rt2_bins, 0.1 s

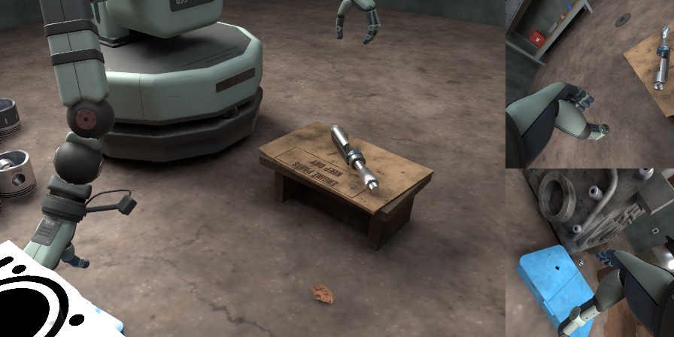R 416 -597 84, 2 -11 -99, 32 -94 11, 81, tips 13 -28 92, 17 107 92, 3 107 93, -10 108 91. L 460 173 306, -2 -10 -99, -97 -24 5, 47, tips 13 -9 104, 17 -69 105, 3 -69 105, -10 -69 103. Camera 970 -806 624, -54 66 -53, 77 64 0

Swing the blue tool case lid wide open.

0 129 125 125 134 116 116 0 128 128 128 128 128 128 128 128 128 128 128 128 128 128 128 128 128 128 108 128 128 128 128 128 128 128 128 128 128 128 128
